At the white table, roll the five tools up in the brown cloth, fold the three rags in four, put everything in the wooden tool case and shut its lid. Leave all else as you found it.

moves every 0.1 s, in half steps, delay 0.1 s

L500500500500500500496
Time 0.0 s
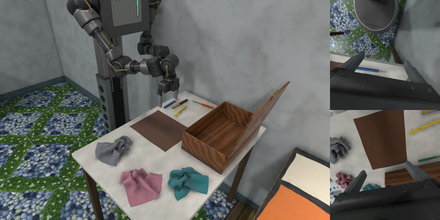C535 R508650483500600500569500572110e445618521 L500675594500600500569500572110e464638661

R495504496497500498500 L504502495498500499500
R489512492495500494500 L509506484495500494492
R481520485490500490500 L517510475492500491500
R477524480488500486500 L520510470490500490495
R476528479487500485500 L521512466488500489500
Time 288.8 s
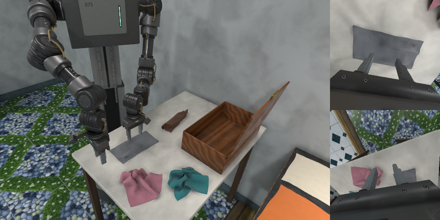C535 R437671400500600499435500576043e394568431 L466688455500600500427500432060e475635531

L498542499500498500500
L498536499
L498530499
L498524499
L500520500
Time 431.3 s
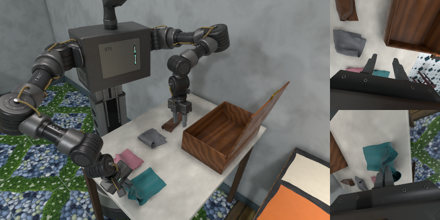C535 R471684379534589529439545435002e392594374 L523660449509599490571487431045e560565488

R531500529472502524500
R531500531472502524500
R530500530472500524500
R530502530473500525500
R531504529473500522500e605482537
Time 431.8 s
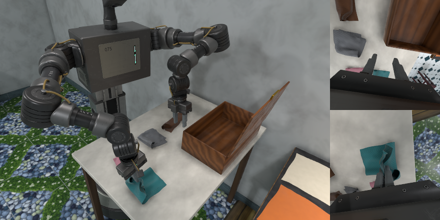C535 R478683386515599507432515429002e413588377 L523660449509599490571487431045e560565488

R531510529473502522500e609488545
R528518526474502521500
R526522525477502520500
R525526524478500519500
R522528524481500515500
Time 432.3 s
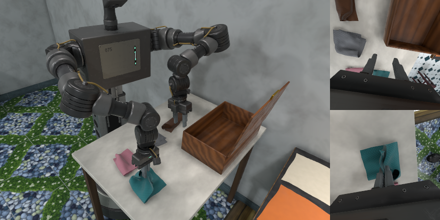C535 R485687393497599485431487429002e438587388 L523660449509599490571487431045e560565488

R520528523483500512500
R520528520487500510500
R518530519488500509500
R516530515490500507500
R515526514491500506500
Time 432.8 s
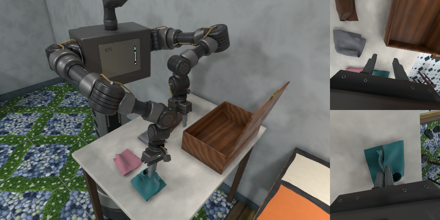C535 R490694398486595473433471432002e454594401 L523660449509599490571487431045e560565488

R512520511492500504500
R505512506495500504500
hold
hold
hold
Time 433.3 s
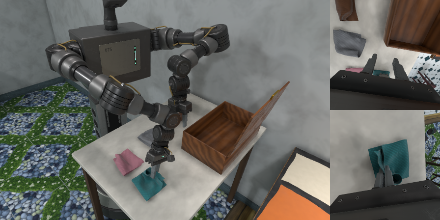C535 R493698400482593467434464434002e459598408 L523660449509599490571487431045e560565488

hold
hold
R503500502502500497512 L501498508
R504502505505502494521 L503498515502500501500
R504500508507500490500 L505498524
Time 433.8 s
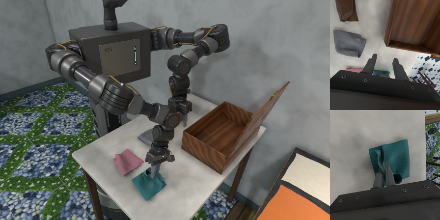C535 R493698400484593469433466434013e459598407 L523660450509599490571487431045e561565489

R503498510510500490500 L507498528503500502500
R505498514510500490500 L507496530503500502500
R508502519512500491500 L507496533503500502500
R510504523512500491500 L506496532503500502500
R512502524512500491500 L507496530503500502500
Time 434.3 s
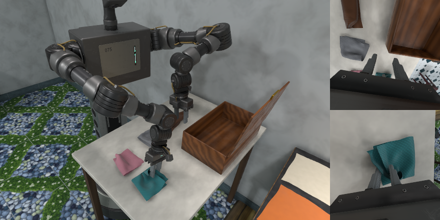C535 R495698404491597476431477431023e455597403 L525659457507599493571489431045e564565493

R512502524512500491500 L506498525503500502500
R510502523510498493500 L505498524503500502500
R510502523510498493500 L504498518
R512500524509500492500 L503498512
R510500520508500493500 Le500492503
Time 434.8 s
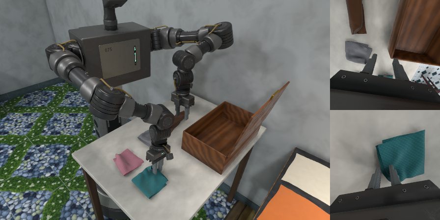C535 R497699410498599485430488429023e452598400 L527658463506600495572492431045e567565498

R507498513508500493503
R505488506508500493500
R503476502508500493506
R503462500509500494500
R501454496509498494507
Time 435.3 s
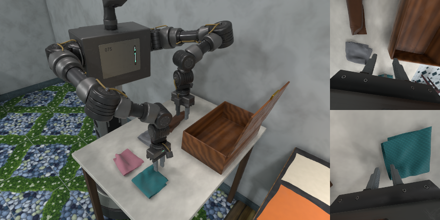C535 R499696412503600491430496429029e449597397 L527658463506600495572492431045e567564498

R495450481509498494500
R484452465509500494507
R470452444509500494500
R461454432508500496506
R459458431508500496500e432466461
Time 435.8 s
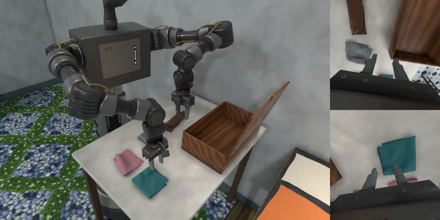C535 R494683402509600500431506428049e435588387 L527658463506600495572492431045e567564498

R465466443e446468469
R478480466504500498500
hold
hold
hold
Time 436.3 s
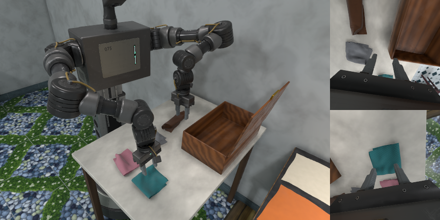C535 R490678395510599503431509429049e428584383 L527658463506600495572492431045e567563498

hold
R504500505499510502503
R510502510500522503504
R515502517502530504500
R517502521502532504505
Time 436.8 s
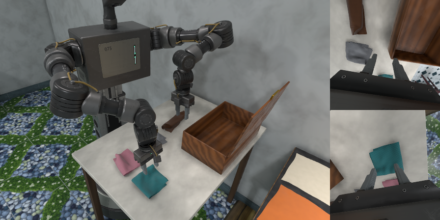C535 R491679396509600502424508435053e429585384 L527658463506600495572492431045e567563498

R517504523502536504500
R516504522502540504500
R519504522502540504500
R519504522500540503504
R519506522502542504500
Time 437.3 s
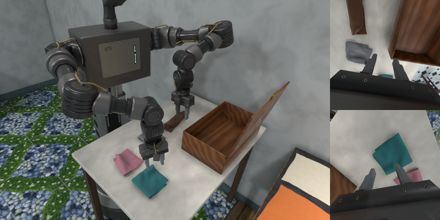C535 R495680401506600501408506462058e435588387 L527658463506600495572492431045e567563498

R519504522502542504500
R517504521502540504500e528496519
R514506518500538503500e528492516
R512506517500538503500e523498515
R512508517500538503503e523508515
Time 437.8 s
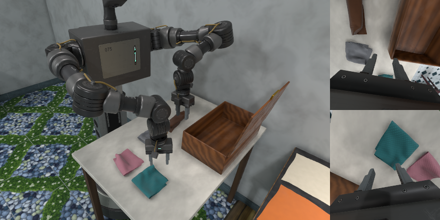C535 R499681406504600501400504496058e442589391 L527658463506600495572492431045e567564498

R512512517500538503500e521514516
R512516517500540503504e522512517
R512518517500540503500e519512517
R513518515500540503500e521512519
R512522514499538502500e519516517
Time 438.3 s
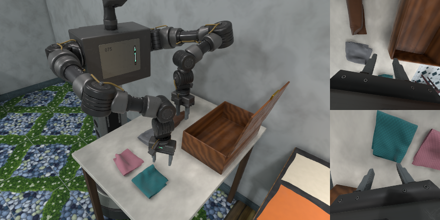C535 R503685410501600500406501533062e448592396 L527658463506600495572492431045e567564498

R510524513499538502500e521508519
R509526512499534502500
R507524510500532500503
R506528509500528500500
R502528507500524500500
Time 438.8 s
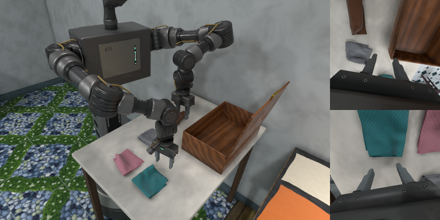C535 R505690413500600500418500557062e451595399 L527658463506600495572492431045e567564498

R500534503500520500500
R499538502500518500500
R497540500500514500500
R498538499500510500500
R497530498
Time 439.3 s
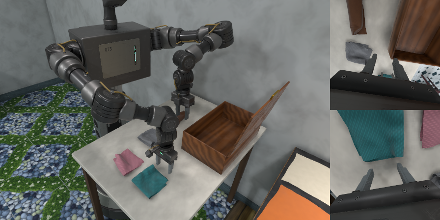C535 R505699413500600500427500569065e452602401 L527658463506600495572492431045e567564498

R494522495
R488512489
R485504483
R479500479
R475500473
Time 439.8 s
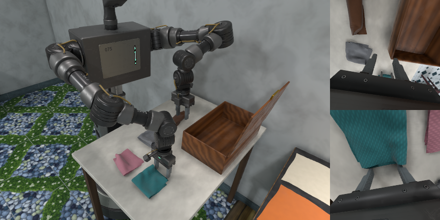C535 R503703411500600500428500570065e451606401 L527658463506600495572492431045e567564498

R470500470500500500497
R469500469
R469500469
R472500471
R477500475
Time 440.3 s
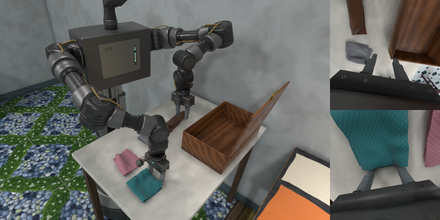C535 R496703404500600500428500570062e444605395 L527658463506600495572492431045e567564498

R480500480
R488500489
R495500496500500500503
hold
R500500500
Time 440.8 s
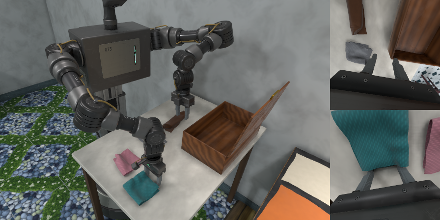C535 R492703401500600500428500570065e440605392 L527658463506600495572492431045e567564498

R500500500500500500497
hold
R500500500500500500490
hold
R500500500500500500509
hold
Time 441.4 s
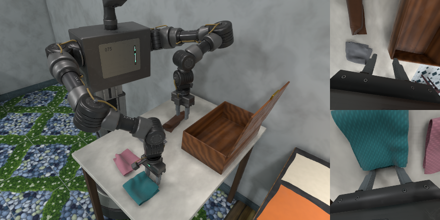C535 R492703401500600500428500570055e440605392 L527658463506600495572492431045e567564498

hold
hold
hold
R493500492e498492496
R487500485
R479500479
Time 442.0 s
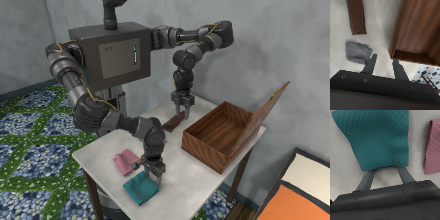C535 R492703400500600500428500570064e440604392 L527658463506600495572492431045e567564498

R475500476500500500500
R472500474
R470500470
R472500471
R472498471
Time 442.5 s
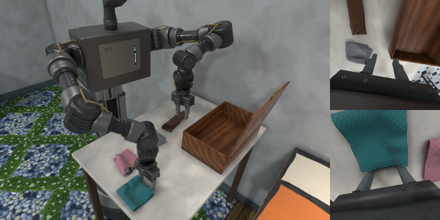C535 R485703393500600500428500570064e434603388 L527658463506600495572492431045e567564498

R473498472
R473500472
R477500477
R482500481
R487498487
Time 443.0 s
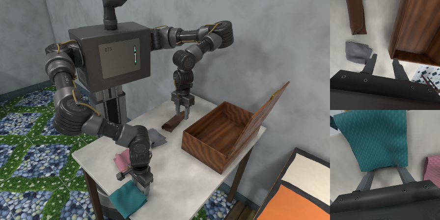C535 R479703387500600500428500570064e427602384 L527658463506600495572492431045e567564498

R490500490
R495498496
R502496501
R507484508
R510472510500498500503
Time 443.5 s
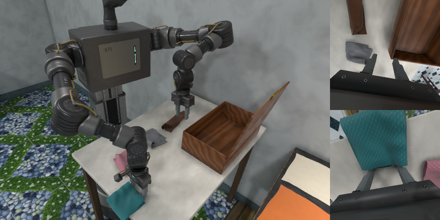C535 R478703386500600500428500570064e426602383 L527658463506600495572492431045e567564498

R505462506501494498503
R500456503502490497504
R496448495504482495500e483458487
R493448492505476494500
R493452492505476494500
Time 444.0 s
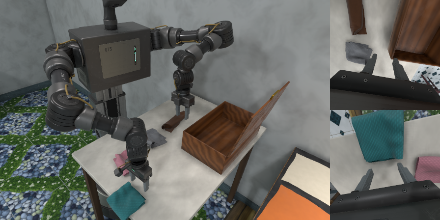C535 R478692386502600501422501563068e424596382 L527658463506600495572492431045e567564498

R495462496505480496500
R498476499504488498500
R500490500
hold
R500502500500500500500
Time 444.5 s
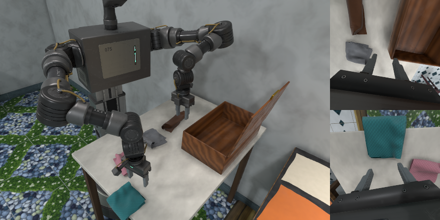C535 R478686386505600505416501553068e420590380 L527658463506600495572492431045e567564498

hold
R494498495501496496503
R485496486504488491500
R475492476507480485500
R469492471509476482500
R465490466509474479500
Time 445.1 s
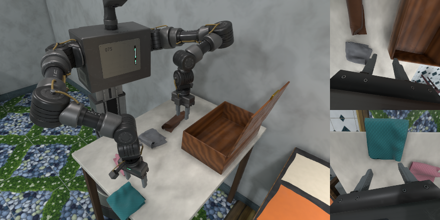C535 R475685383510599507412505547071e414590378 L527658463506600495572492431045e567564498

R464490465510472477500
R464490465511470476500
R464492465509468474503
R467494467508470476500
R470496470505470476500
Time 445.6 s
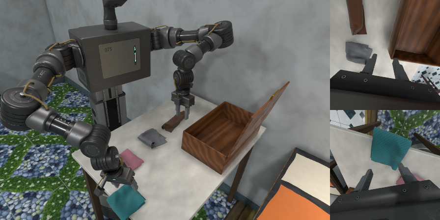C535 R467683375525595520405520526071e395590374 L527658463506600495572492431045e567564498

R475498473503470477500
R478500476501470476500e466500502
R480500480498472476500
R480502480497470475500
R480506480498470473503
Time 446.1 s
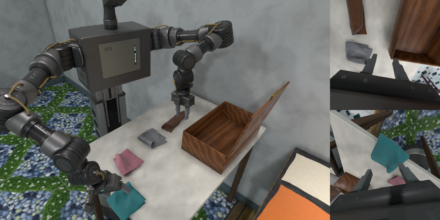C535 R460682368539587530409541500074e383591374 L527658463506600495572492431045e567563498

R480508480496468472500
R483508482495470471500
R484508485495470471500
R484508485496472472500
R485510486497474475500
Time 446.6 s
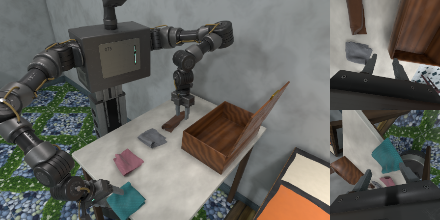C535 R456684364549579538422559477077e380594375 L527658463506600495572492431045e567563498

R488512486497476475500
R490512490497480478503
R493514492499484479500
R495514494501488483500
R494520495502490484500
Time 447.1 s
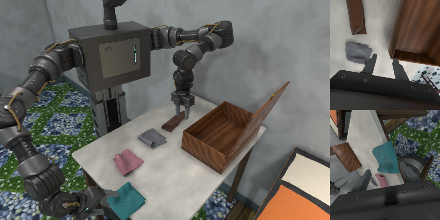C535 R453687361556569546442572463080e380600375 L527658463506600495572492431045e567563498

R494524495502490484500
R495530496502490484500
R496532495501492486500
R498528496501494488500
R498524499502496491500
